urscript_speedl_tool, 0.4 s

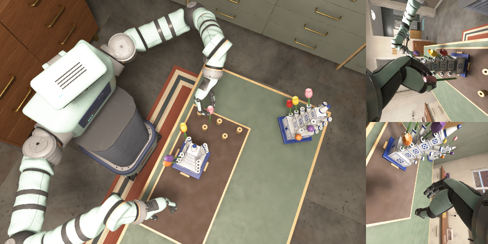R -64 897 -32, 20 91 -36, 88 0 48, 41, tips 12 12 105, 18 66 106, 3 66 105. L 87 845 303, 36 80 -47, 74 7 67, 17, tips 13 -24 104, 18 -53 105, 3 -54 105. Base. Camera 1102, 0 96 29, 100 0 0

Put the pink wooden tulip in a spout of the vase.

speedl(in_tool([0.000, 0.000, 0.000, 0.00, 0.00, 0.00]), a=5) # right
rq_move(125) # right
set_thumb([0.000, 0.000, 0.000]) # right
set_index([0.000, 0.000, 0.000]) # right
set_middle([0.000, 0.000, 0.000]) # right
speedl(in_tool([-0.034, -0.166, -0.140, 0.18, -0.49, -0.02]), a=5) # left
rq_move(247) # left
set_thumb([0.000, 0.000, 0.000]) # left
set_index([0.000, 0.000, 0.000]) # left
set_middle([0.000, 0.000, 0.000]) # left
set_base([0.000, 0.000, 0.000])
